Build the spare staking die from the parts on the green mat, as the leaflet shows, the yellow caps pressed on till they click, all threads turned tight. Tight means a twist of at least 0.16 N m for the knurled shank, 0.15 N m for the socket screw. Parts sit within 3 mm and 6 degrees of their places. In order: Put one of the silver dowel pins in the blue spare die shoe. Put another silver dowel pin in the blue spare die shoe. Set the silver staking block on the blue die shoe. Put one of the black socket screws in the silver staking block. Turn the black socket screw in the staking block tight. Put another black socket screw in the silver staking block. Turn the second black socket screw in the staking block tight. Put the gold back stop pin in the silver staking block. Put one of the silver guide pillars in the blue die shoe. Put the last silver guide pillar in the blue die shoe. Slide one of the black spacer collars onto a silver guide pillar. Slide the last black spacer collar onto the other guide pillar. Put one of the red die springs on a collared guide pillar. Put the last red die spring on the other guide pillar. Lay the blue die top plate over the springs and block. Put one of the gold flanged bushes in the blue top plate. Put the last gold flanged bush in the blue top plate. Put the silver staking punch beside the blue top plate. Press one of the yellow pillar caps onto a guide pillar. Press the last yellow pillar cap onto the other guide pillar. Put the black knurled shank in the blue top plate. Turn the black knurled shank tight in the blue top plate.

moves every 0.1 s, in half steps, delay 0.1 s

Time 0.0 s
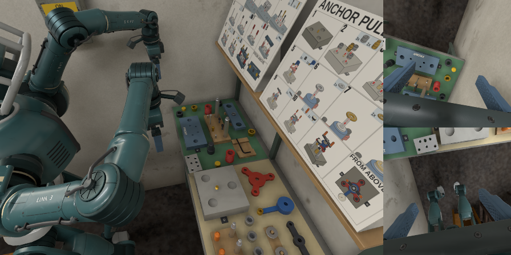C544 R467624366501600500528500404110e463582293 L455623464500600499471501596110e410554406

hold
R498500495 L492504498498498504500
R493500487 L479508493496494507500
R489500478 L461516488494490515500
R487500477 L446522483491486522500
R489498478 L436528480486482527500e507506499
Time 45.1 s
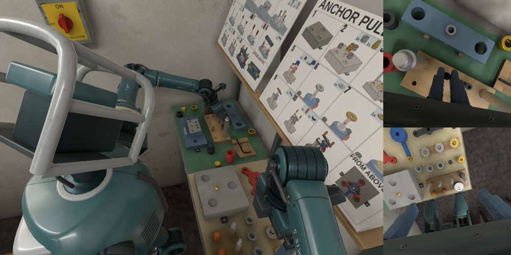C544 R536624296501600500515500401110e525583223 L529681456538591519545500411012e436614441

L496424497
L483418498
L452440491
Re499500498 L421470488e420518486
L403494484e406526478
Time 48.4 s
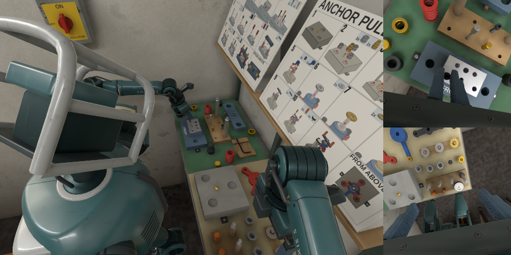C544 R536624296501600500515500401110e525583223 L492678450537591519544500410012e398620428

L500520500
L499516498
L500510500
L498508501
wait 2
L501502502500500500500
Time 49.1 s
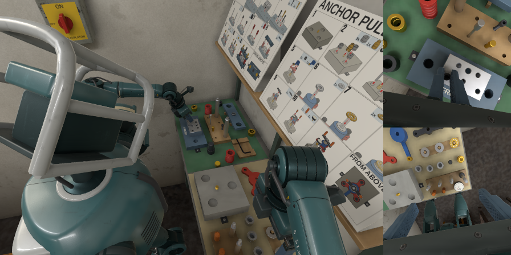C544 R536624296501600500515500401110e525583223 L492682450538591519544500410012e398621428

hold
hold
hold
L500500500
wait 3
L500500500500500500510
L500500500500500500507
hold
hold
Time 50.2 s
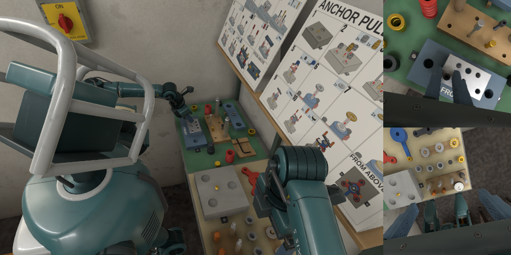C544 R536624296501600500515500401110e525583223 L492682450538591519544500410019e398621428

L500502500497490504500
L498504501490458515500
L496504502480428526500
L496500500474414528500e577490538
L496498497469410523500
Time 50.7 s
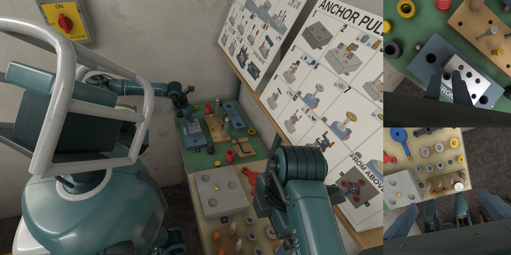C544 R536624296501600500515500401110e525583223 L491682450528594520561499421019e405619432

L496496497465408519500
L496494497466410513500
L499496498480410504500e519502506
L499498498494410501500
L499500498498408501500
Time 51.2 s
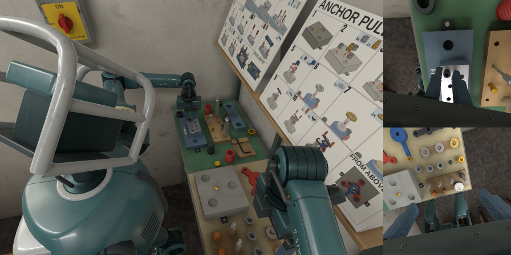C544 R537624296501600500515500401110e525583223 L490681450500600500600500500019e417617437

L500500500500414500500
L501500502500430500500
L500500500500450500481
L500500500500474500500e502508499
hold
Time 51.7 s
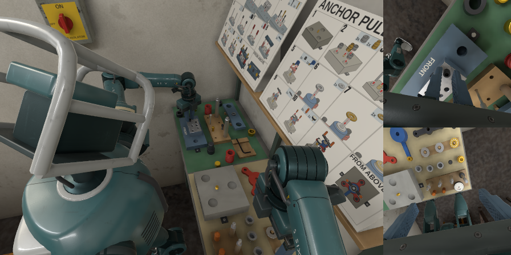C544 R536624296501600500515500401110e525583223 L490681450500600499577500563018e417617438

hold
L500500500502510499500
L500500500500550500500
L500500500500590500500
L500500500500608500500
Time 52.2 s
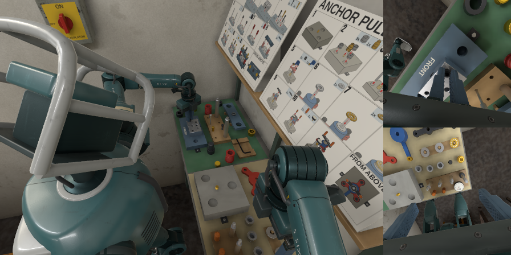C544 R536624296501600500515500401110e525583223 L490681449500600500584500554011e417618437

L500500500500610500500e500500500
L500500500500610500500
L500500500499612498500
L500500500499612498500e502502499
L500500500500612500500
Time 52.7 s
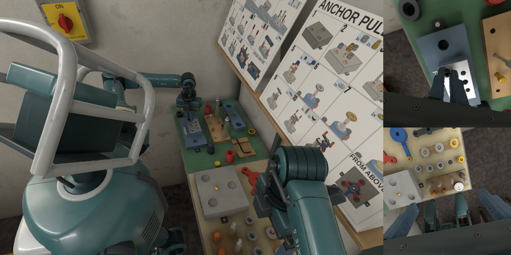C544 R536624296500600500515500401110e525583223 L490681449500600500591500458011e417617438

L500500500500612500500
L500500500500612500500
L500500500500612500500e502506499
L500500500500610500500
L498500501500612500500
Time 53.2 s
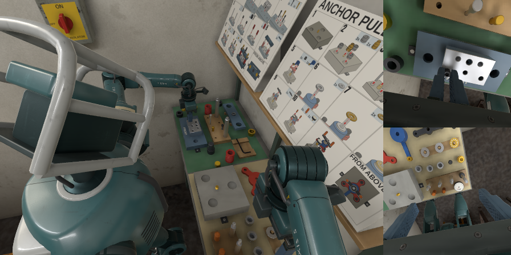C544 R536624296501600500515500401110e525583223 L491682449500600500512500401011e418617438

L498500501498612501500
L498500501498612501500
L501500502500612500500e502506499
L501500502500612500500
L499500503499612498500
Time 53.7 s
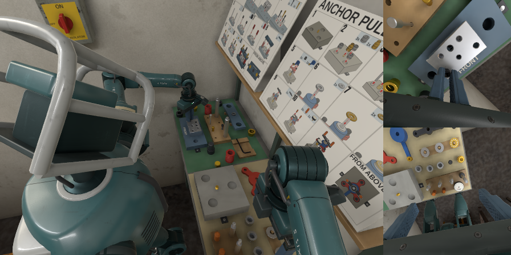C544 R536624296501600500515500401110e525583223 L490682449500600500421500438011e418617438

L499500503499612498500
L501500502500610500500
L501500502500610500500e503500501
L501500502500612500500
L501500502500612500500
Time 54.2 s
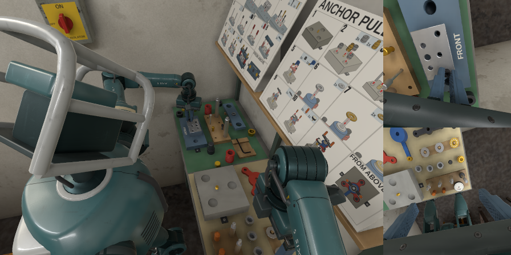C544 R536624296501600500515500401110e525583223 L490682449500600499406500535011e418616438

L501500502500606500500
L501500502499586498500e499504498
L501500502499562498500
L501500502502532499500
L501500502502510499500
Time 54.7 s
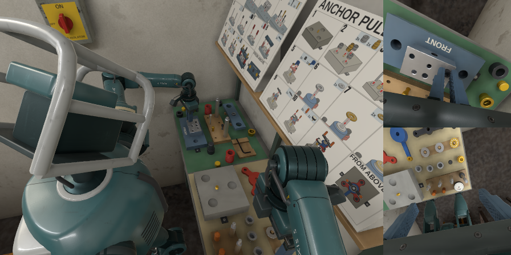C544 R536624296501600500515500401110e525583223 L490682449500600499464501593011e418616438

hold
L501500502500500500500
hold
L501500502500500500510
L501500502500500500508
hold
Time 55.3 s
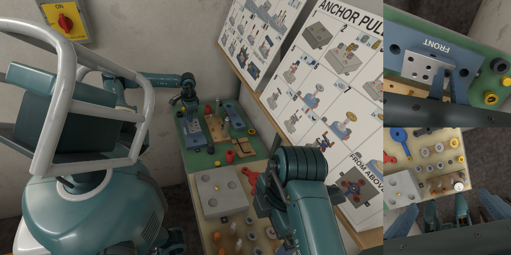C544 R536624296501600500515500401110e525583223 L490682449500600500468500595012e418616438

hold
L500500500500488500500
L500500500500448500500
L500500500500408500500
L499500498500390500500e499506498
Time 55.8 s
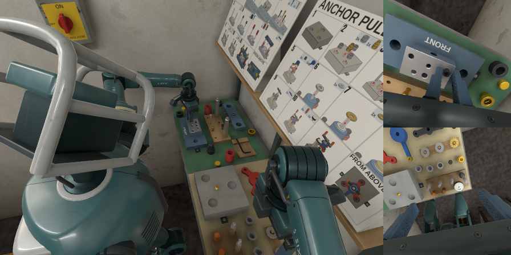C544 R536624296501600500515500401110e525583223 L490682450500600500461500592019e418616438

L500500500500388500500
L500500500501386502500
L500502500501384502500
L500500500500386500500e499506498
L500500500502388499500
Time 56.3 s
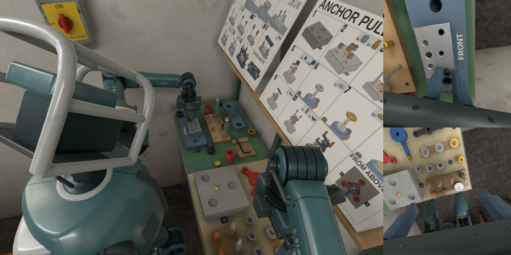C544 R536624296501600500515500401110e525583223 L490682450500600499401500516019e418616438

L500500500502386499500
L499500498500386500500
L500500500500386500500
L500500500500386500500e502506499
L500500500500386500500
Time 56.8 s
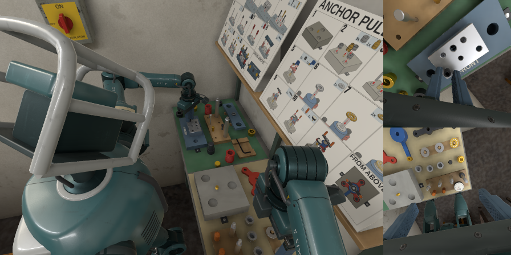C544 R536624296501600500515500401110e525583223 L490682449500600500436500423019e417616437

L500500500500386500500
L500500500501386502500
L500500500501386502500e503502501
L500500500500386500500
L500500500500386500500
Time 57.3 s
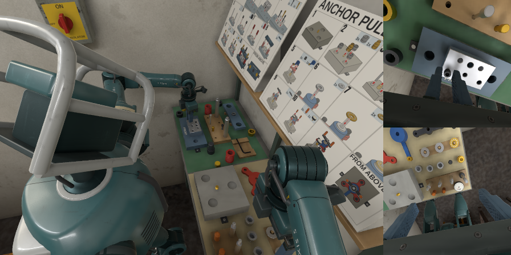C544 R536624296501600500515500401110e525583223 L490682450500600500535500406019e418617438

L500500500500386500500e502504499
L500500500500386500500
L500500500500386500500
L500500500501386502500
L500500500501386502500e502506499
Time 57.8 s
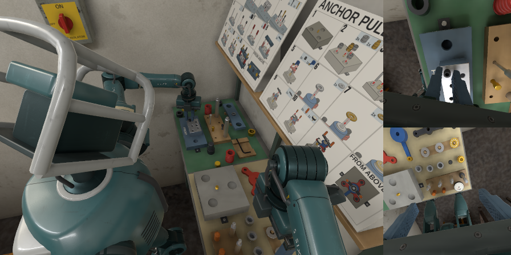C544 R536624296501600500515500401110e525583223 L490682450500600499599499483019e417617437

L500500500500392500500
L500500500500410500500
L500500500500436500481
L502500499500468500500
L500500500500490500500
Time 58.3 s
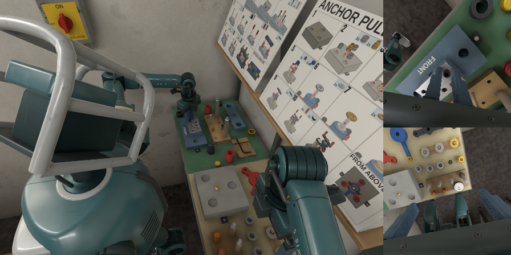C544 R536624296501600500515500401110e525582223 L490682450500600500573500569019e417617437

hold
L501500502500510500500
L501500502500552500500
L501500502500592500500e500502500
L500500500500612500500
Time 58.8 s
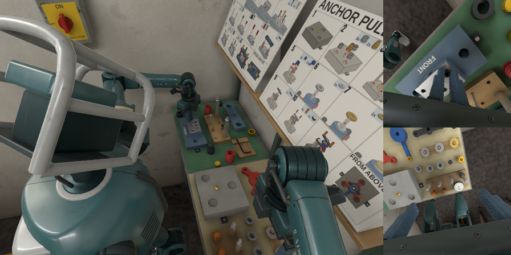C544 R536624296501600500515500401110e525582223 L490682449500600499577500564011e417617437

L500500500500614500500
L500500500500614500500
L500500500499614498500e499506498
L500500500499614498500
L500500500499614498500
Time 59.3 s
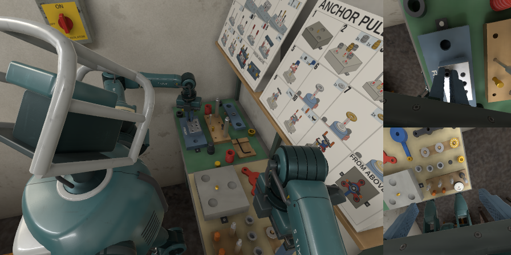C544 R536624296501600500515500401110e525583223 L490682449500600500594500467011e417617438

L500500500500614500500
L500500500500616500500
L498500501500614500500e502506499
L498500501500614500500
L498500501500614500500
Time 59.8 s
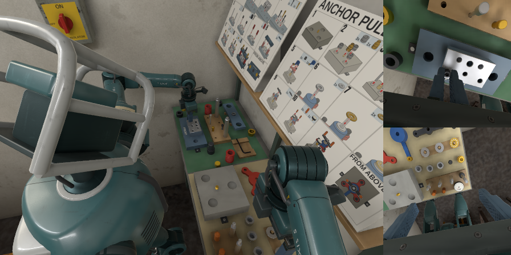C544 R536624296501600500515500401110e525583223 L491682449500600500529500404011e418617438

L498500501500614500500
L498500501500614500500
L499500503500614500500e502506499
L499500503498614501500
L499500503500614500500
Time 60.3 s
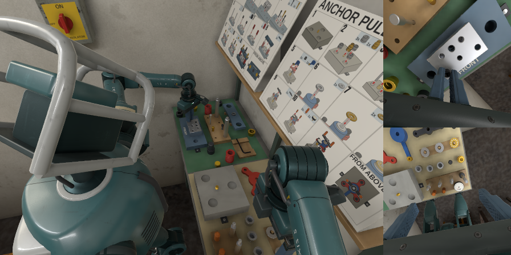C544 R536624296501600500515500401110e525583223 L491682449500600500424500435011e417617437

L499500503500614500500
L499500503500614500500
L499500503500614500500e500500500
L501500502500614500500
L501500502500614500500
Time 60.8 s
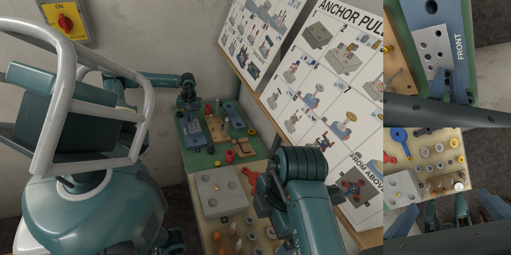C544 R536624296501600500515500401110e525583223 L490682449500600500406500533011e418616438

L501500502499608498500e502502499
L501500502499590498500
L501500502500564500500
L501500502502534499500
hold
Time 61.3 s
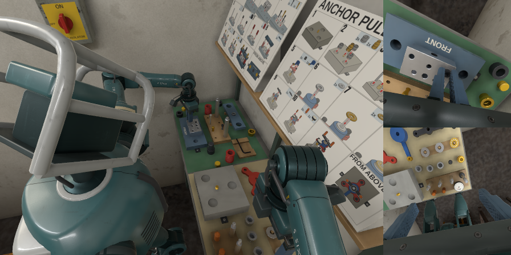C544 R536624296501600500515500401110e525583223 L490682449500600499464501593011e418616438

hold
L501500502500500500510
L501500502500500500508
L500500500500498500500
L500500500500470500500
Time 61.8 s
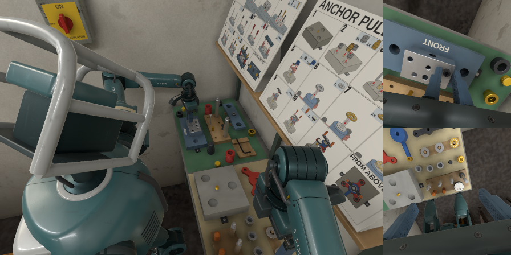C544 R536624296501600500515500401110e525583223 L490682450500600500469500595019e418616438

L500500500500426500500
L500502500500396500500e499506498
L500500500500386500500
L500500500500386500500
L499500498501386502500
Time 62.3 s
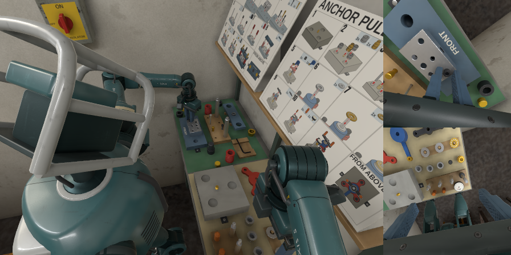C544 R536624296501600500515500401110e525582223 L490682450500600499417501555019e417617438

L500500500501386502500e500502500
L500500500500386500500
L500500500500386500500
L500500500500386500500e502504499
L500500500501386502500
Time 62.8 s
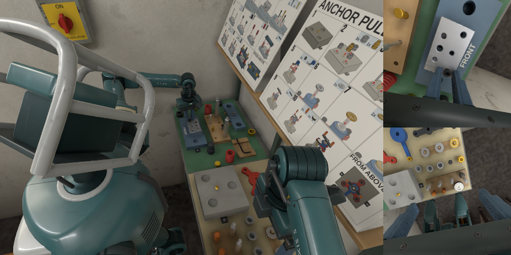C544 R536624296501600500515500401110e525583223 L490682450500600499410500456019e417616438

L500500500501386502500
L500500500500386500500
L500500500502384499500e499506498
L500500500502386499500
L500500500500386500500
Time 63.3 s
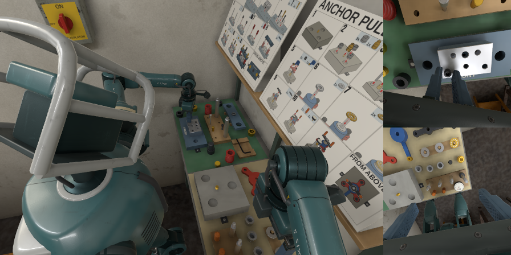C544 R536624296501600500515500401110e525583223 L490682450500600500494500400019e417617437

L500500500501386502500
L500500500501386502500e504506500
L500500500500386500500
L500500500500386500500
L500500500500384500500
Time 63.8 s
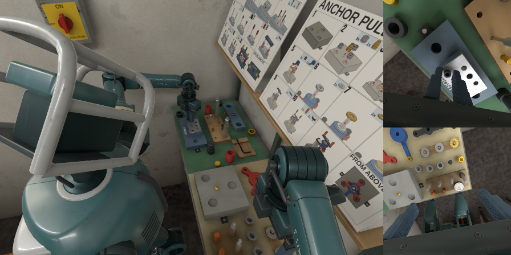C544 R536624296501600500515500401110e525583223 L490682450500600500583500444019e417617437

L502500499500386500500
L500500500500386500500e502506499
L500500500501386502500
L500500500501400502500
L500500500500424500481
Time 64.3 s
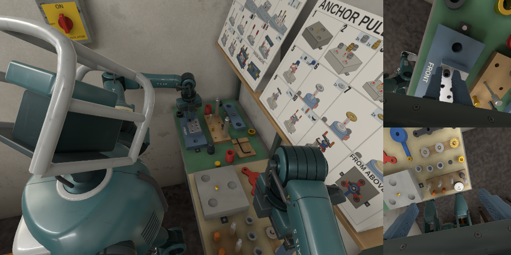C544 R536624296501600500515500401110e525582223 L491682450500600500589500545019e417617437

L500500500500452500500
L500500500500480500500
hold
hold
L500500500500530500500
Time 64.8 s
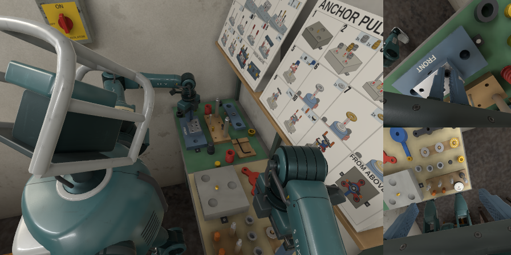C544 R536624296501600500515500401110e525582223 L490682449500600500566500575011e417617438

L500500500500574500500e502508499
L500500500500606500500
L500500500499614498500
L500500500499614498500
L500500500500614500500
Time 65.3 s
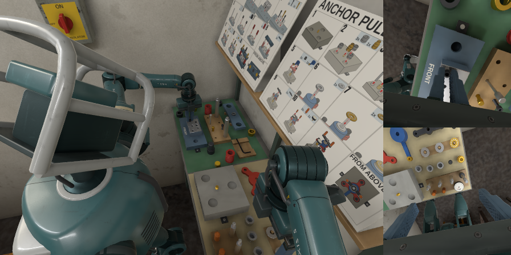C544 R536624296501600500515500401110e525582223 L490682449500600500596500528011e417617437

L500500500500614500500e500500500
L500500500500614500500
L500500500500614500500
L500500500500614500500e502504499
L498500501500614500500
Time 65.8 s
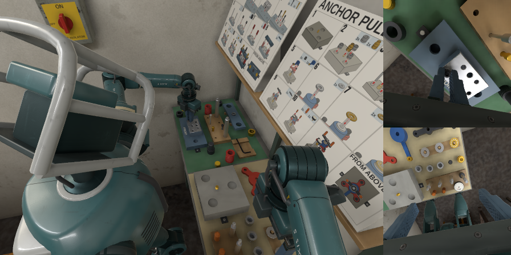C544 R536624296501600500515500401110e525583223 L491682449500600500565500424011e418616438

L498500501498614501500
L498500501498614501500
L498500501500614500500e500500500
L498500501499614498500
L499500503500614500500
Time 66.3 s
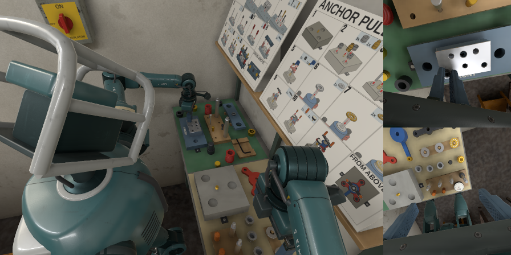C544 R536624296501600500515500401110e525583223 L491682449500600500467500406011e418616438

L499500503500614500500e502504499
L499500503500614500500
L499500503500614500500
L499500503500614500500
L499500503500614500500
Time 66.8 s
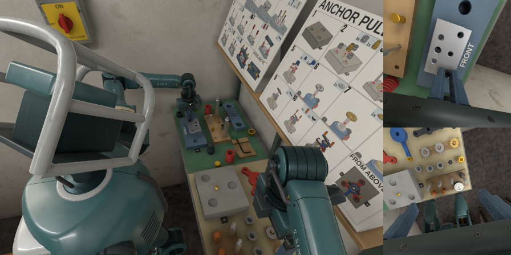C544 R536624296501600500515500401110e525583223 L490682449500600499402500482011e418617438

L499500503500614500500e502504499
L501500502500614500500
L501500502499614498500
L501500502499600498500
L501500502500576500500
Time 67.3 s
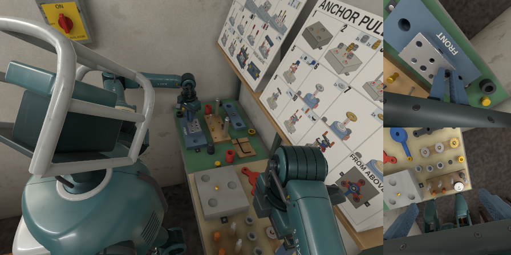C544 R536624296501600500515500401110e525583223 L490682449500600499435500576011e418616438

L501500502502548499500
hold
hold
L501500502500500500510
L501500502500500500508
